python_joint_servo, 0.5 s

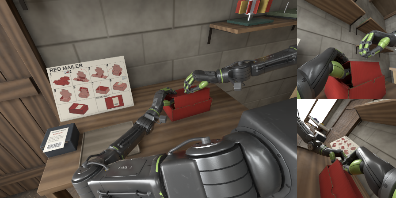R joints 103 40 -109 120 13 -16 85, 451 51 1006, 29 53 -80, 37 71 60, 0, tips 15 42 124, 22 52 126, 4 50 125, -12 51 122, -28 53 109. L joints 43 56 -67 105 53 27 44, 502 94 959, 31 -91 -26, -61 1 -79, 11, tips 15 -32 125, 22 -56 123, 4 -60 126, -12 -63 122, -26 -64 109. Torso joints 358. Base. Camera -64 351 1379, 80 -17 -57, -26 -96 -8
right.servo_j([1.806, 0.692, -1.902, 2.098, 0.226, -0.281, 1.476])
right.gripper.move(0.000)
right.move_thumb(0.015, 0.042, 0.124)
right.move_index(0.022, 0.052, 0.126)
right.move_middle(0.004, 0.050, 0.125)
right.move_ring(-0.012, 0.051, 0.122)
right.move_little(-0.028, 0.053, 0.109)
left.servo_j([0.745, 0.984, -1.167, 1.833, 0.921, 0.463, 0.770])
left.gripper.move(0.011)
left.move_thumb(0.015, -0.032, 0.125)
left.move_index(0.022, -0.056, 0.123)
left.move_middle(0.004, -0.060, 0.126)
left.move_ring(-0.012, -0.063, 0.122)
left.move_little(-0.026, -0.064, 0.109)
torso.move(0.358)
base.move(0.000, 0.000, 0.000)

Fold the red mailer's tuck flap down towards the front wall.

right.servo_j([2.253, 0.413, -2.412, 1.778, 0.488, 0.229, 1.539])
right.move_thumb(0.015, 0.045, 0.124)
right.move_index(0.021, 0.049, 0.125)
right.move_middle(0.005, 0.049, 0.125)
left.servo_j([0.786, 1.104, -1.220, 1.811, 0.844, 0.563, 0.928])
left.gripper.move(0.028)
left.move_thumb(0.015, -0.025, 0.124)
left.move_index(0.021, -0.068, 0.125)
left.move_middle(0.004, -0.068, 0.125)
left.move_ring(-0.012, -0.069, 0.122)
left.move_little(-0.028, -0.072, 0.109)
